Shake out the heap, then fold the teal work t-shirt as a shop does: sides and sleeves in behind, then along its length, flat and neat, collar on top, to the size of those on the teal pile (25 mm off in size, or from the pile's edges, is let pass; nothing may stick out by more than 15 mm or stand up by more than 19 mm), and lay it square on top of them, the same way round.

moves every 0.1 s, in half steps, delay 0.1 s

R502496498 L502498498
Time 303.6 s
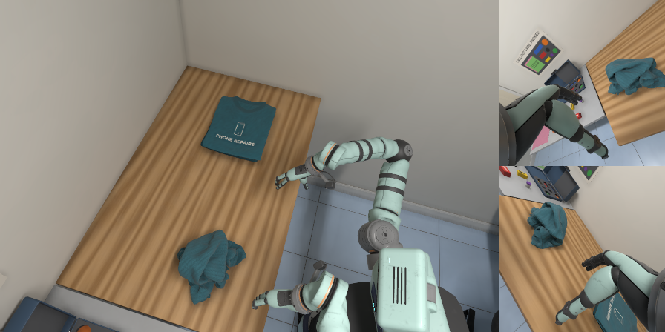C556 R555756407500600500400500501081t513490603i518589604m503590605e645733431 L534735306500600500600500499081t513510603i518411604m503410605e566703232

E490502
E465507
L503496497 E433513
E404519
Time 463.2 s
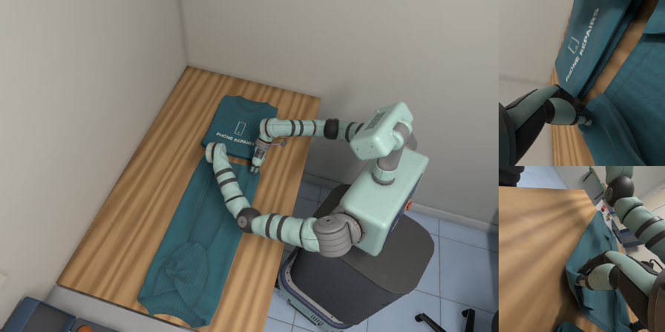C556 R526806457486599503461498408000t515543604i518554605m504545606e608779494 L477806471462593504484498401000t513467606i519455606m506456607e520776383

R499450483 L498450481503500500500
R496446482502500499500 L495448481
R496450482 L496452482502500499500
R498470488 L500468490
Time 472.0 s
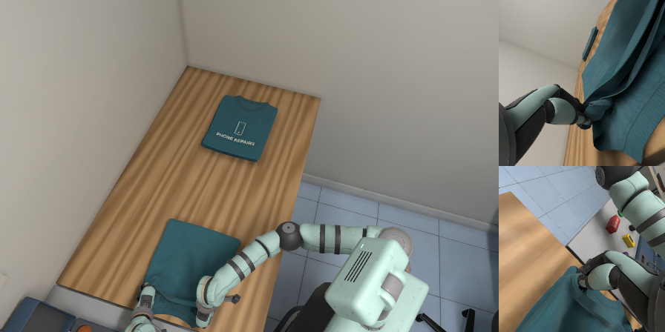C556 R486804312501593537463534414000t515543604i518554605m504545606e550753360 L434804329468587538485534407000t512465606i520457606m503457607e495791244

hold
hold
hold
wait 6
Le486480486
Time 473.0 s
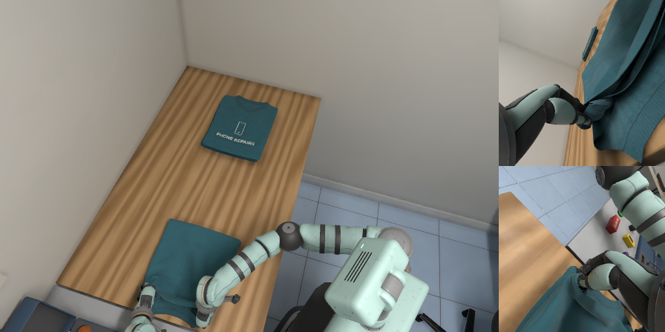C556 R486804312501593536463534414000t515543604i518554605m504545606e550753360 L434804329468587537485534407000t512465606i520457606m503457607e495791244

Le471456464
Le466444460
L503496500t503478492i497512495m501509496e468442466
Lt503475490i497514494m501510495e470440475
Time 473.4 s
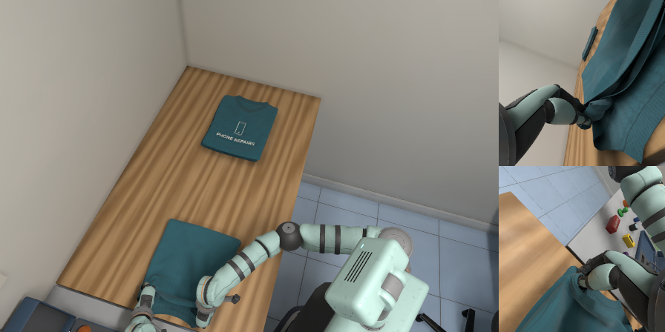C556 R486804312501593537463534414000t515543604i518554605m504545606e550753360 L434804329468587537485534407000t512465606i520457606m503457607e489779235

Lt503478492i497512495m502509496e472440481
L503496498t504481493i499511495m503508496e481456489
Lt505480493i501513495
Lt503481494i498511496
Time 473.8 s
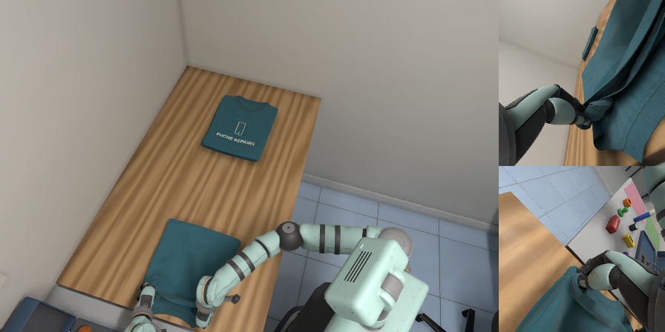C556 R486804312501593536463534414000t515543604i518554605m504545606e550753361 L434805329468587537485534407000t511465606i519456606m503457607e485770232

hold
hold
R503498500 L503498500
R502508499497500502500e502502499 L501508494
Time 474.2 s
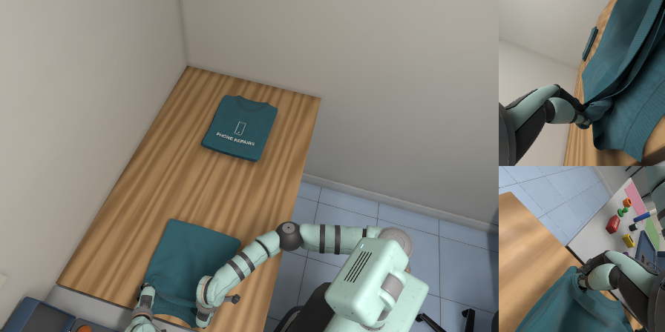C556 R486804312501593536463534414000t515543604i518554605m504545606e550753360 L434804328468587537485534407000t511464605i519456606m503457607e485770232

R502518496494500502500t501522488m500490495e501502502 L500516490
R503514498t500513493i499489496m500495496e501502502 L502512493t503489497i499505498m500503497
R503502500498500501500t498494499i499496499m499504498e500502500 Lt502503499i499493500m500493498
R503496500t498482501i500502501m499511500 Lt502512499i499488499m500486499
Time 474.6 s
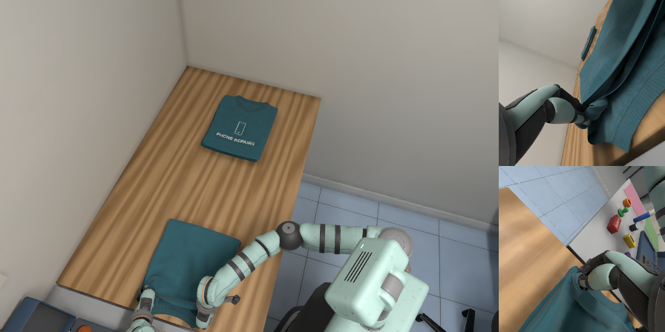C556 R485808311500594534462531413000t515542604i518554605m504545605e551753361 L434808327468587538485534407000t511465606i518456606m503456607e486772231

Rt498479501i500503501m500512501 Lt502514499i499487500m501487499
Rt498481501i500504501m500510501 Lt501513499i500490499
Rt499492500i500502500m500504500 Lt500506500i500496500m500497500
Rm500501500
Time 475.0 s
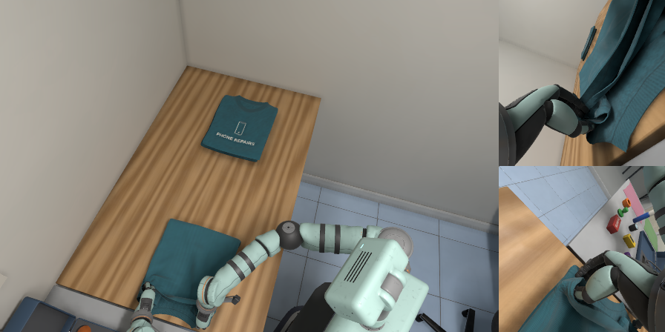C556 R485808311500594534462531413022t513522604i518556606m503557605e551753361 L434808327468587538485534407022t513477604i518443605m503443606e486772231

R502496499498500501500t500501500m500499500 L502496499
R501498494495500504500 L501496494493500501500
R498498488491500505500e500502500 L500498487487500503500
R496498485487500506500 L500498484485500504500
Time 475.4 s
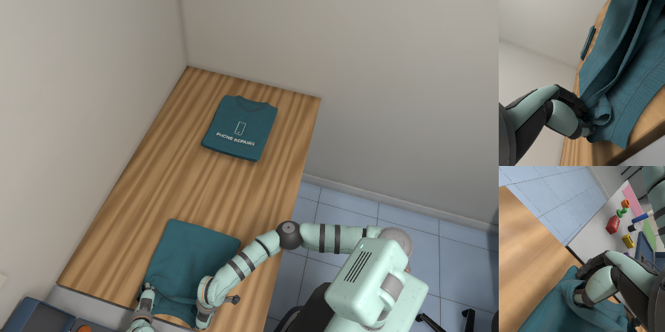C556 R485808311499595532462529412022t513522604i518557605m503557605e551754362 L434808326468588536485532407023t512478605i518443606m503443606e486771231

R496500485487500506500e503502500 L500498484486500501500
R496500485487500506500 L500498484486500501500
R497498487488500507500e500502500 L500498484484500502500
R497500487489500506500e499500498 L499498483485500504500
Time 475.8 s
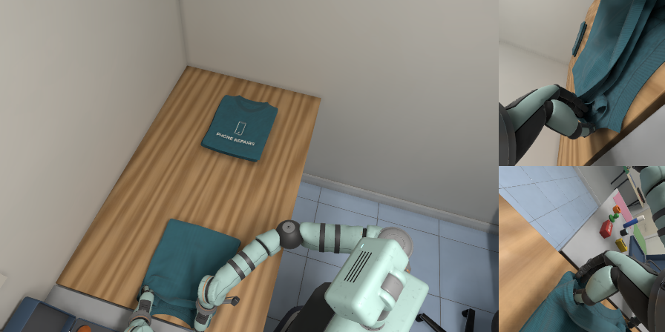C556 R483808307494597522461518410022t513522604i518557605m503557605e551754363 L433809322466591524484520403023t512478605i518443606m503443606e484766230

R496498485491500505500e499502496 L498496484487500503500
R498498484490500503500e499504493 L499496483488500502500
R498498484488500504500e501502494 L499496483488500502500
R498498484489500506500e501502494 L500496484488500502500
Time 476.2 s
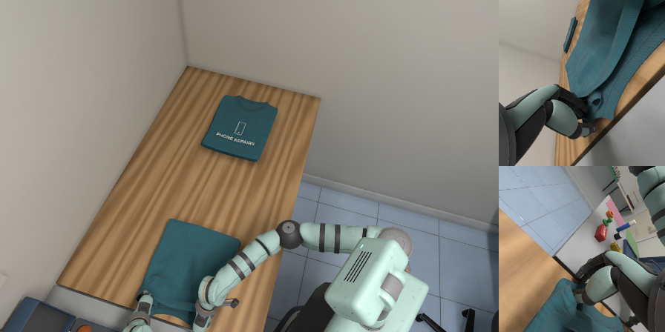C556 R481809303491599514460509409022t513522604i518557605m503557605e551754362 L432809318464592515484510402023t512478605i518443606m503443606e483762229

R499494486491500505500e498502494 L502494486488500502500
R500474490492500503500e496484501 L501474492491500502500
R502452496495500504500e495464509 L502452496494500502500
R503442500497500502500e496462511 L503442498496500501500
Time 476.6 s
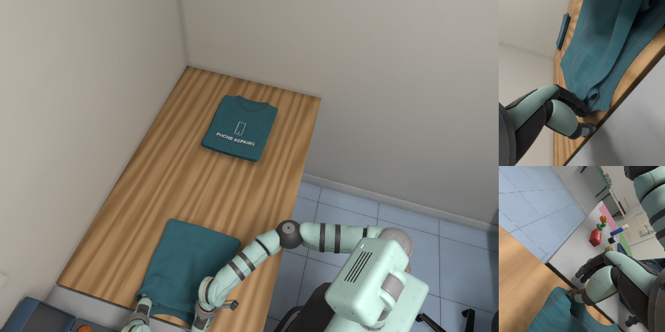C556 R480806300488599508460503408022t513522604i518557605m503557605e550750363 L431805315463593509484503401023t512478605i518443606m503443606e482758228

R504444499496500501500 L503444498496500501500
R504464499 L503464500
hold
hold
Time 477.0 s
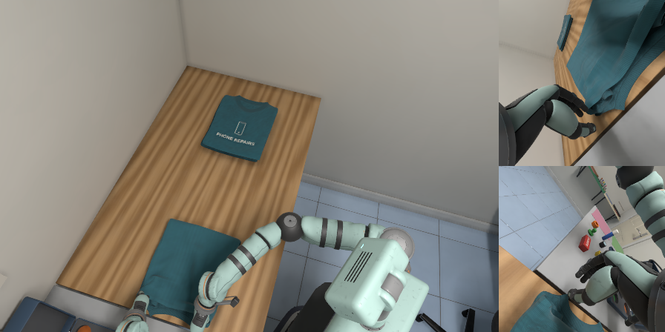C556 R481797300487599506460500408022t513522604i518557605m503557605e550746365 L431797315463593506484500401023t512478605i518443606m503443606e481754228

hold
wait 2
R504496502
hold
R504496502
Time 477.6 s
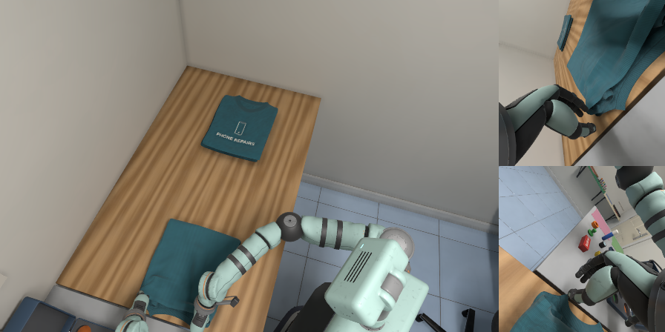C556 R480797300488599506460500408022t513522604i518557605m503557605e550746365 L431797315463593506484500401023t512478605i518443606m503443606e481754228

hold
hold
R514502517t500498500i500502500m500502500 L503498520t500502500i500498500m500498500
R525506534t500497500i500503500m500503500 L501502540
R528508542t500496500i500504500m500504500 L502502547t500504500i500496500m500496500
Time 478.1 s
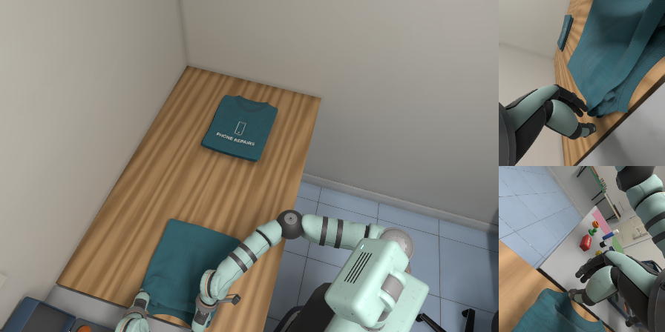C556 R482797302487599506460501408024t513521604i518558605m503558605e551746367 L431797318463593506484500401025t512479605i518442606m503442606e481755230

R527508540t500498500i500502500m500502500 L503504546t500501500i500499500m500499500
R527508537t500496500i500504500m500504500 L502504544t500504500i500496500m500496500
R527510534t500498500i500502500m500502500 L501504540t500502500i500499500m500499500
R518518526t500497500i500503500m500503500 L504514528t500504500i500496500m500496500
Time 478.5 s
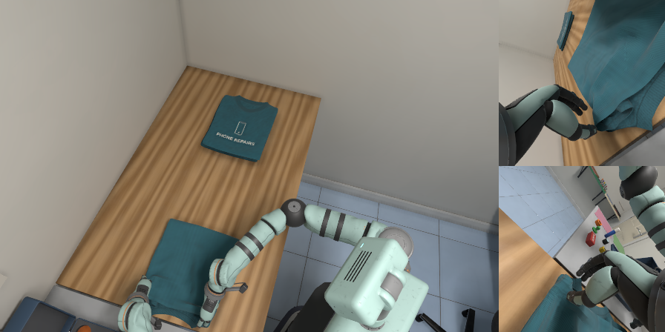C556 R488800312487599506460500408033t512517604i518562605m503562605e556748380 L431799329463593506484500401032t512483605i518438606m503438606e479758241

R510526515 L504524515503500500500t500501500i500499500m500499500
R506528508t500497500i500502500m500503500 L503530508506500501500t500503500i500497500m500497500
R505526506m500502500 L503528508506500501500
R504520505i500501500 L504524505
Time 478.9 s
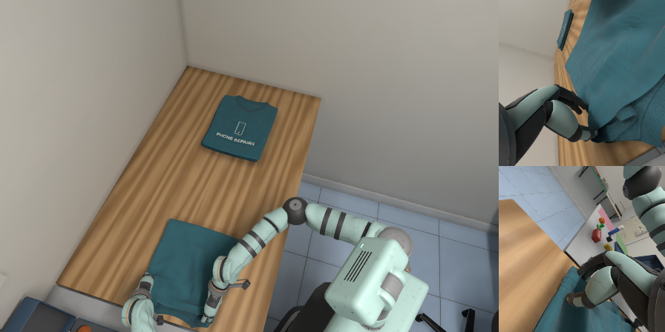C556 R489806315487599506460500408037t512515604i518564605m503564605e557751381 L431805331463593509484503401036t512485605i518436606m503436606e479761243

R504516502 L504518502
R503516500e501508494 L504514499
R503514500 L503514500
R503506500 L503508500
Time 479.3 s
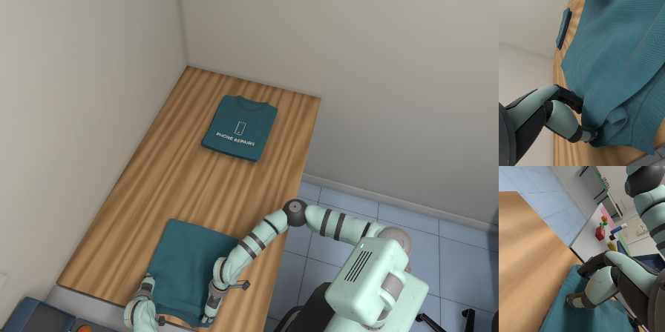C556 R489811315487599506460500408039t512514604i518565605m503565605e557754380 L431810332463592509484503401038t512486605i518435606m503435606e480765244

Rt501500500
R503500500
hold
hold
R504484502 L503480500
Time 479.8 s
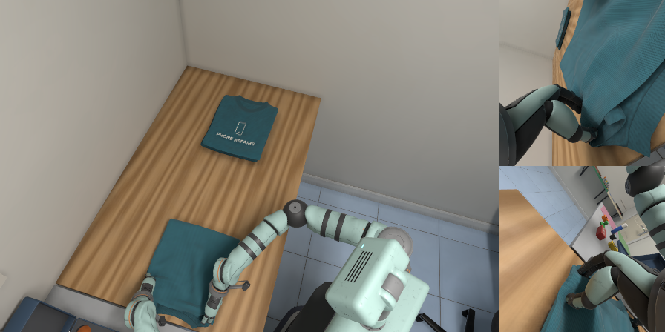C556 R489811315487599506460500408038t512514604i518565605m503565605e557754380 L431811332463592509484503401039t512486605i517435606m503435606e480765244

R504466505 L502462503497500500500
R504458505 L505454506494500499500
R506460508 L506454511496500501500
R514470527 L511466530
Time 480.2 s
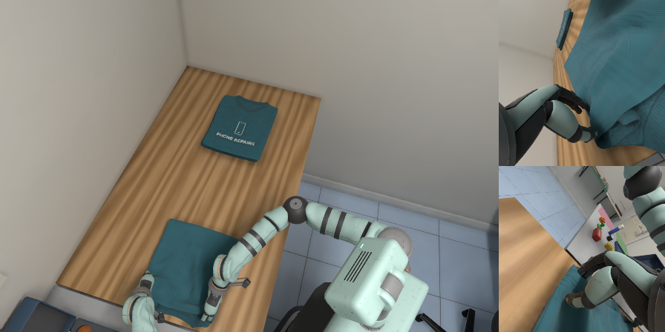C556 R489805316487599506460500408039t513514604i518565605m503565605e557751382 L431804333463593507484501401039t512486605i518435606m503435606e479761244

R521484552 L517480553498500501500
R522490564 L518486565
R524490565 L519486566
R524490563 L520486564
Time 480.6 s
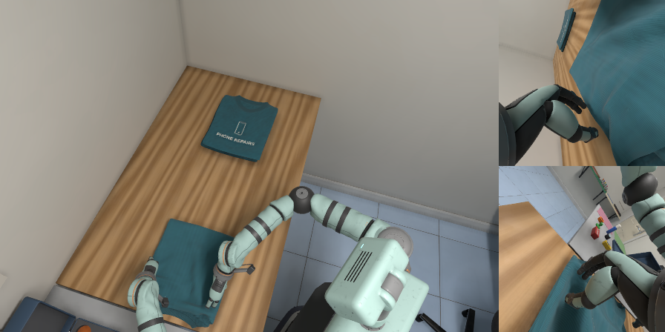C556 R494801329487599506460500408039t513514604i518565605m503565605e564749393 L435800346463593506484500401039t512486605i518435606m503435606e478760256

R523490555 L518486558
R515492532 L512490534
R506496511 L507494509
hold
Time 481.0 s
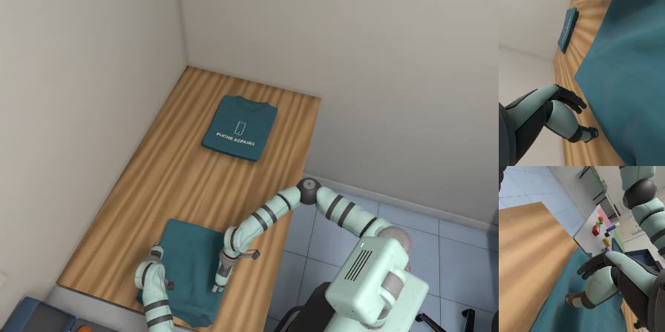C556 R497800337487599506460500408039t513514604i518565605m503565605e568749398 L437798354463593506484500401039t512486605i518435606m503435606e478759263

R502498499500500500500
hold
hold
L498512501499500493500
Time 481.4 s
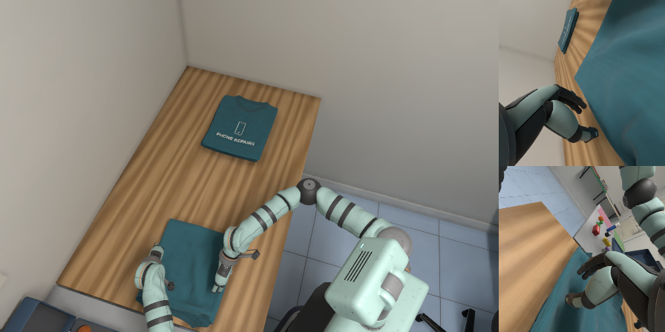C556 R496801337487599506460500408039t513514604i518565605m503565605e569749398 L437798354463593506484500401039t512486605i518435606m503435606e478759263

L494528502500500484500
L494532502501500482500
L496532501499500483500
L498526501498500488500
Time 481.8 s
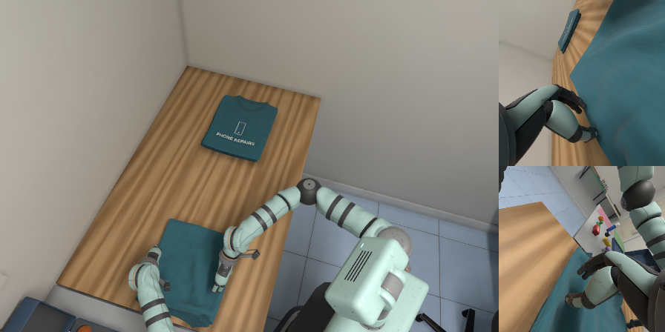C556 R496801337487599506460500408039t513514604i518565605m503565605e569749398 L435806355475597506484502401039t512486605i518435606m503435606e480762268

L500520500498500494500
L502520499499500496500
L504518499
L504510499499500498500
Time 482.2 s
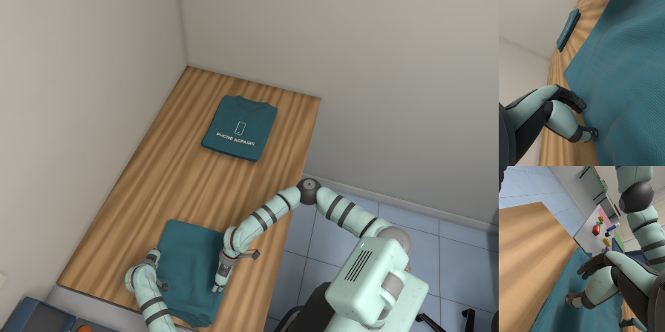C556 R496800337487599506460500408039t513514604i518565605m503565605e569749398 L435811355479598506484502401038t512486605i517435606m503435606e481764271

Lt501501500
L502504499t502501500
hold
Li501500500
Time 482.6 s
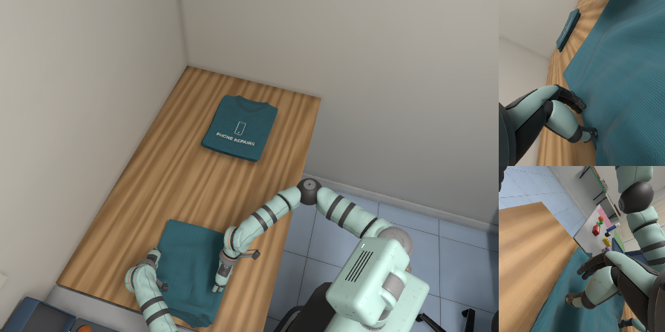C556 R497801337487599506460500408039t513514604i518565605m503565605e569749398 L435811355480598505484502401038t512486604i517435605m503435606e481764272

Lt502501500
hold
Lt502502500i501500500
L503500498
L504484499499500506500
L507466502499500508500t502501500i501500500
L510452503499500508500i501500500e490476490
L512450506499500511500t500499500
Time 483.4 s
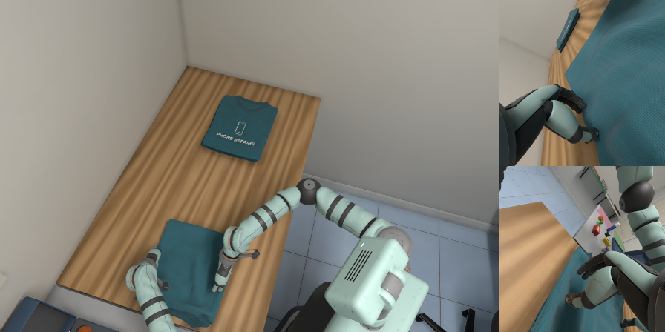C556 R496801337487599506460500408039t513514604i518565605m503565605e568749398 L435807356476597505484501401040t514487604i518435605m503435606e480761269

L518458529501500514500t499499500i499500500
L524468553502500516500i499500500
L527474563502500516500
L526476561502500516500
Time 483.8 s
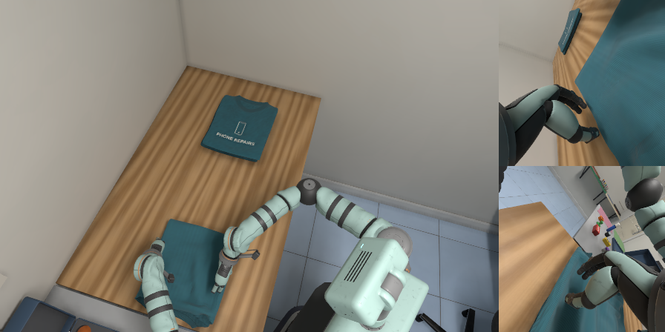C556 R496800337487599506460500408039t513514604i518565605m503565605e569749398 L439799364466594506484500401039t513486604i518435605m503435606e480758274

L516484536502500512500
hold
L504496499
hold
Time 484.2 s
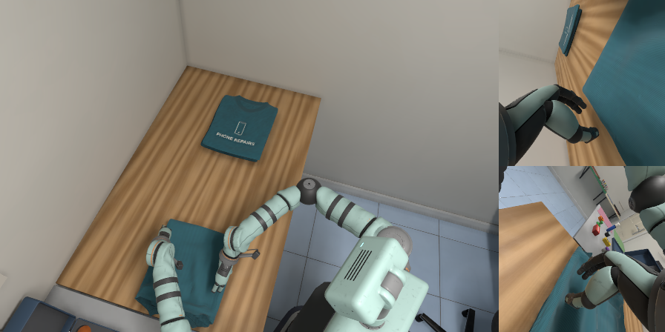C556 R496801337487599506460500408039t513514604i518565605m503565605e568749398 L441797370460591506484499401039t513486604i518435605m503435606e480757277

hold
hold
B501496500
B505486500
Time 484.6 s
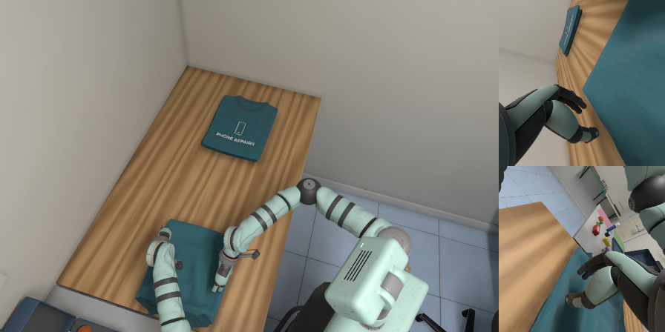C556 R496801337487599506460500408039t513514604i518565605m503565605e569749399 L441797370460591507484500401039t513486604i518435605m503435606e481757278

B511473500
B516461500
B519452500
B520449500
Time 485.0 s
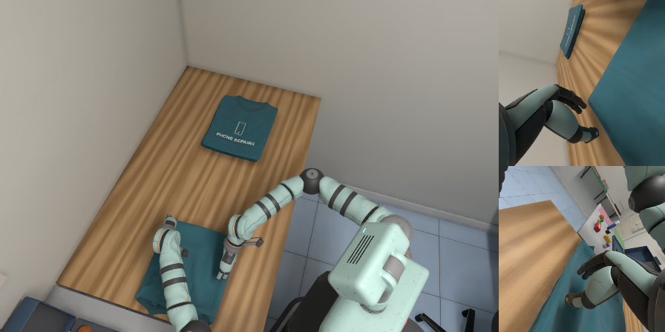C556 R502801354487599506460500408039t513514604i518565605m503565605e574749416 L446797387460591506484500401039t513486604i518435605m503435606e486757295

B519452500
B517459500
B512469500
B506483500
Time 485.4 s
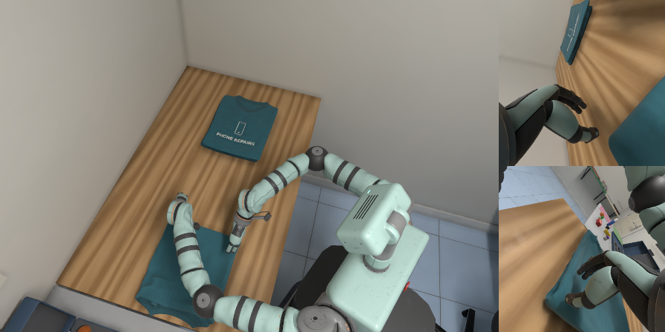C556 R508801374487599505460500408039t513514604i518565605m503565605e579749434 L452797407460591506484499401039t513486604i518435605m503435606e491757313

hold
hold
hold
hold
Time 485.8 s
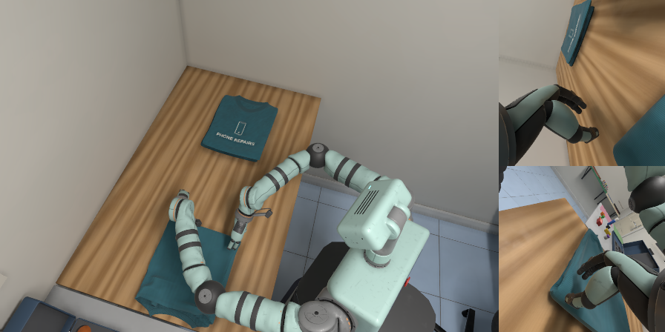C556 R508800373487599506460500408039t513514604i518565605m503565605e580749435 L452797406460591507484500401039t513486604i518435605m503435606e492757314

hold
hold
hold
hold
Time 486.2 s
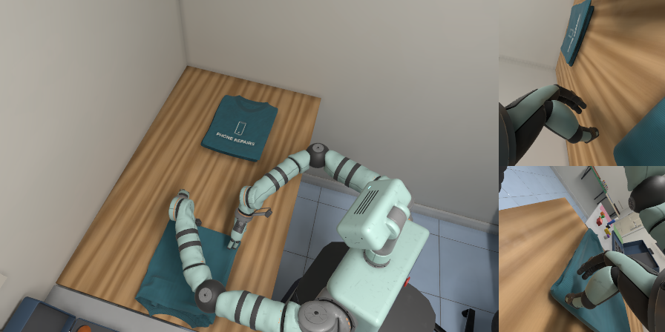C556 R508801374487599506460500408039t513514604i518565605m503565605e580749436 L452797408460591506484500401039t513486604i518435605m503435606e492757314

hold
hold
R503496508489500506500 L503498490488500502500
R503494513480500513500 L501498482477500503500
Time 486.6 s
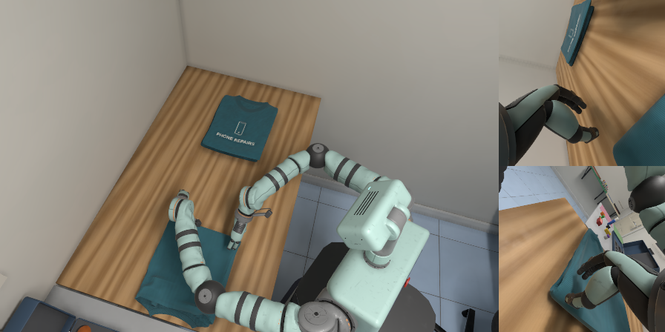C556 R508800374487599505460499408039t513514604i518565605m503565605e580749436 L452797407460591505484499401039t513486604i518435605m503435606e492757314

R502492516475502517500 L501498479471500502500
R501492517475502517500 L503498478471498502500
R502494516477500516500 L501498479471498502500
R501494514477500516500t500499500 L500498477471500502500i500499500
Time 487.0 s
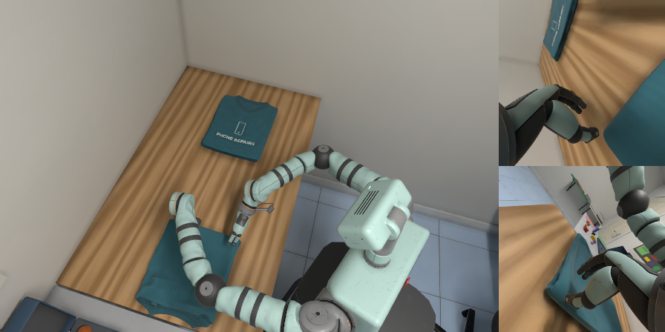C556 R507799377475596487461478411039t513514604i518565605m503565605e587758440 L452797402458590486484478404039t513486604i518435605m503435606e492753318

R501494514474502515500 L501498476471500502500
R501496514476502514500 L501498479474500503500
R502498509486500508500 L502496486484500502500
L503496495
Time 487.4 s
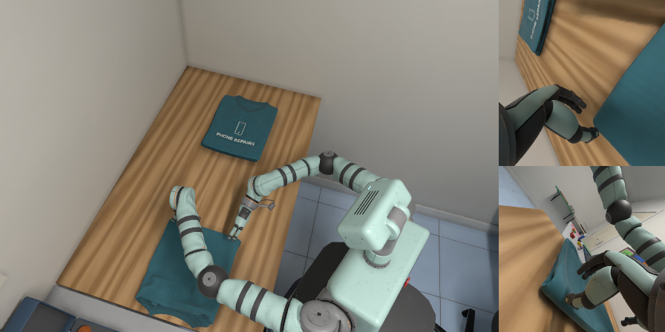C556 R507799380465589470464458417039t513513604i518565605m503565605e596770441 L451797397456584468485458410039t513486604i518434605m503435606e494749323

hold
hold
hold
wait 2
L503498498
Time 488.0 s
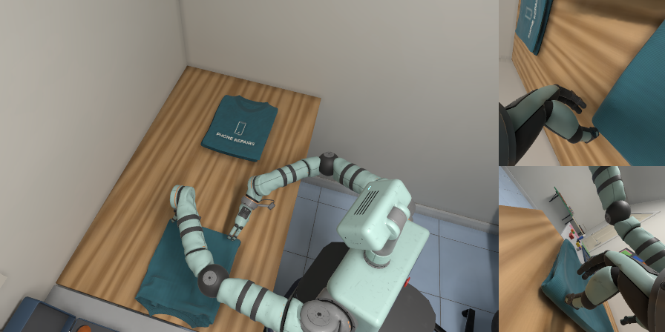C556 R507799380465589470464458417039t513513604i518565605m503565605e596770441 L451798397456584468485458410039t513486604i518434605m503435606e494749323

R500496497
hold
hold
hold
R504510499t500501500m500499500 L502510499i500501500m500501499
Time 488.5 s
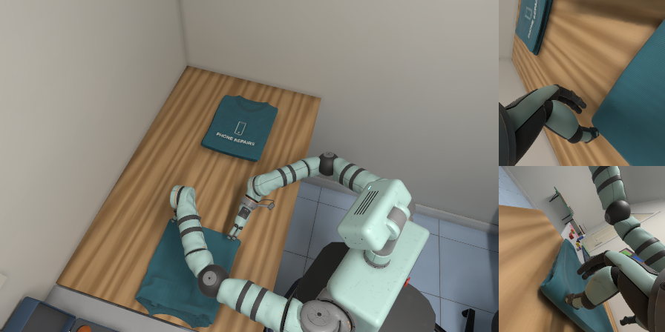C556 R506799380465589470464458417039t513513604i518565605m503565605e595770441 L451798396456584468485458410039t513486604i518434605m503435606e494749323

R503522500t500502500i500498500m500498500 L502522499t500498500i500502500m500502499
R503524500t500506499i500496499m500498499 L503526498t500494500i500504500m501503499
R503524500t500502500i500499500m500499500 L503524498t500499500i500502500m500501500
R502522499 L503522498t500493499i500505500m500503500
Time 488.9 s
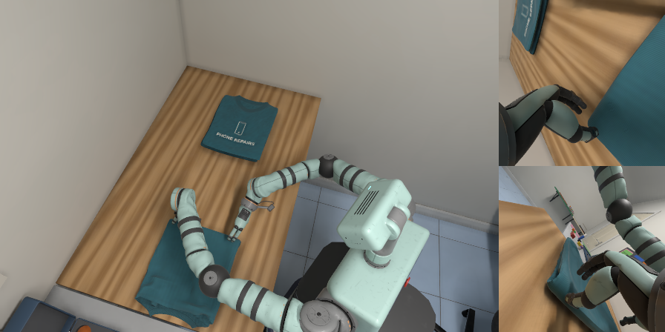C556 R507804380465589470464458417034t513516604i518562605m503563605e596773440 L451803396457584468485458410034t513483604i518437605m503437605e494752324

R502520496 L502520496t499502500i500499500m500499500
R502520496 L502520496m500499500
R502518496 L503518495
R501510494 L502510493
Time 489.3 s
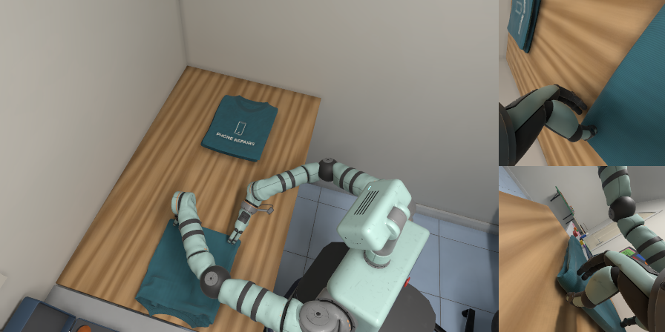C556 R506809380465589470464458417035t513516604i518563605m503563605e597777438 L451809396457584468485458410034t513484604i518437605m503437605e495755324

R499504493 L501502492
R501500492 L500500490
R501500492 L500500490
R499500493
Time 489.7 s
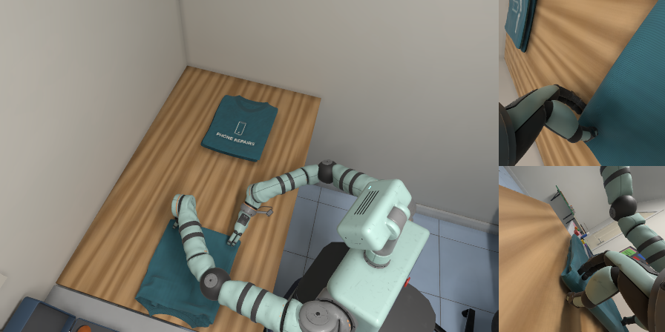C556 R506810379465589470464458417035t512516604i518563605m503563605e596777437 L450810395456584468485458410036t512485604i518436605m503437605e495756322

L502498496
Rt501499500
hold
Rt501500501i500498500m500498500 Lt500498500i500501500m500501500
Rt501504500i500496500 Lt501495500i500503500
R502502496t501514497i500490498m500495498 Lt501484497i500509498m500505499
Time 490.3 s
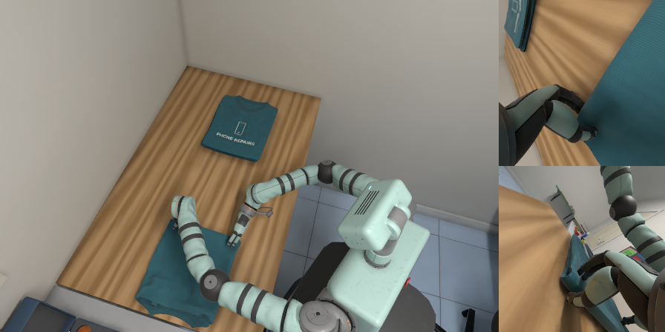C556 R506810378465589470464458417032t512517604i518562605m503562605e596777437 L450810394456584468485458410033t513483604i517438605m503437605e494756322

Rt501500500i500499500m500499500 Lt502479494i500514497m500507498
R502498499i500502500 Lt501487497i500508499m500505499
Rt500496501i500502501m500500501 Lt500496499m500503500
Rt500501500i500498500 L503496498t500502502i500500501
